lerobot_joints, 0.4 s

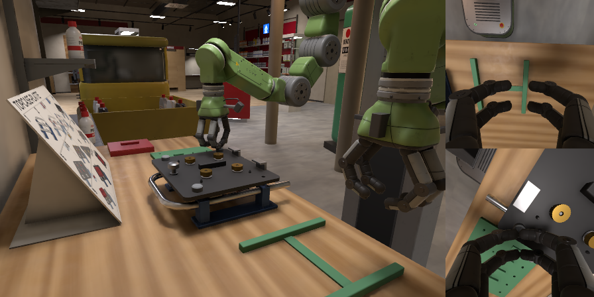R joints -3 -2 33 85 113 156 80, 481 -173 80, 0 0 -100, 81 59 0, 0, tips 18 -9 131, 18 7 131, -18 7 131, -18 -8 131. L joints 18 -19 58 78 70 -159 -37, 433 311 113, 0 0 -100, -1 100 0, 24, tips 18 20 131, 18 -20 131, -18 -20 131, -18 20 130. Torso joints 801. Base. Camera 818 536 302, -44 -85 -28, -89 46 0
{"right_j1.pos": -3.4, "right_j2.pos": -2.4, "right_j3.pos": 33.0, "right_j4.pos": 85.3, "right_j5.pos": 112.8, "right_j6.pos": 156.4, "right_j7.pos": 80.0, "right_grip.pos": 0, "right_thumb_x.pos": 18.4, "right_thumb_y.pos": -8.7, "right_thumb_z.pos": 131.1, "right_index_x.pos": 18.4, "right_index_y.pos": 7.0, "right_index_z.pos": 130.9, "right_middle_x.pos": -18.4, "right_middle_y.pos": 7.0, "right_middle_z.pos": 130.8, "right_ring_x.pos": -18.4, "right_ring_y.pos": -7.6, "right_ring_z.pos": 131.1, "left_j1.pos": 17.8, "left_j2.pos": -19.0, "left_j3.pos": 58.2, "left_j4.pos": 77.8, "left_j5.pos": 69.8, "left_j6.pos": -159.3, "left_j7.pos": -37.3, "left_grip.pos": 19, "left_thumb_x.pos": 18.4, "left_thumb_y.pos": 20.0, "left_thumb_z.pos": 130.6, "left_index_x.pos": 18.4, "left_index_y.pos": -20.2, "left_index_z.pos": 130.7, "left_middle_x.pos": -18.4, "left_middle_y.pos": -20.0, "left_middle_z.pos": 130.6, "left_ring_x.pos": -18.4, "left_ring_y.pos": 20.4, "left_ring_z.pos": 130.3, "t1.pos": 800.9, "forward.pos": 0.0, "left.pos": 0.0, "turn_left.pos": 0.0}

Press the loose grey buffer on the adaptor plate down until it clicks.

{"right_j1.pos": -3.4, "right_j2.pos": -2.1, "right_j3.pos": 32.0, "right_j4.pos": 85.7, "right_j5.pos": 113.5, "right_j6.pos": 155.6, "right_j7.pos": 80.7, "right_grip.pos": 0, "right_thumb_x.pos": 18.4, "right_thumb_y.pos": -4.9, "right_thumb_z.pos": 129.6, "right_index_x.pos": 18.4, "right_index_y.pos": 0.4, "right_index_z.pos": 128.7, "right_middle_x.pos": -18.4, "right_middle_y.pos": 0.5, "right_middle_z.pos": 128.6, "right_ring_x.pos": -18.4, "right_ring_y.pos": -1.6, "right_ring_z.pos": 128.9, "left_j1.pos": 17.7, "left_j2.pos": -19.0, "left_j3.pos": 58.2, "left_j4.pos": 77.8, "left_j5.pos": 69.8, "left_j6.pos": -159.3, "left_j7.pos": -37.3, "left_grip.pos": 19, "left_thumb_x.pos": 18.4, "left_thumb_y.pos": 20.8, "left_thumb_z.pos": 130.1, "left_index_x.pos": 18.4, "left_index_y.pos": -20.4, "left_index_z.pos": 130.9, "left_middle_x.pos": -18.4, "left_middle_y.pos": -20.7, "left_middle_z.pos": 130.5, "left_ring_x.pos": -18.4, "left_ring_y.pos": 21.0, "left_ring_z.pos": 130.4, "t1.pos": 800.9, "forward.pos": -0.1, "left.pos": 0.0, "turn_left.pos": 0.0}
